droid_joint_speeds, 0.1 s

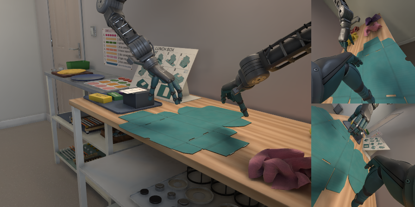R joints 16 57 -112 114 -74 -39 71, 115 -122 954, 43 8 -90, 20 96 18, 72, tips 15 -12 123, 16 106 124, 6 43 75, -10 40 66. L joints -12 56 -94 119 -52 -39 55, -29 105 964, 5 2 -100, -39 92 0, 96, tips 15 12 123, 21 -106 124, 4 -106 125, -13 -107 122. Torso joints 745. Base. Camera -777 -700 1250, 64 72 -27, 75 -66 0

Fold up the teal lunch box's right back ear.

[-0.08, 0.00, 0.03, 0.02, 0.24, -0.12, 0.10, 0.26, 0.000, 0.000, 0.000, 0.000, 0.000, 0.000, 0.000, 0.000, 0.000, 0.000, 0.000, 0.000, 0.00, 0.00, 0.00, 0.00, 0.00, 0.00, 0.00, 0.00, 0.000, 0.000, 0.000, 0.000, 0.000, 0.000, 0.000, 0.000, 0.000, 0.000, 0.000, 0.000, 0.000, 0.000, 0.000, 0.00]
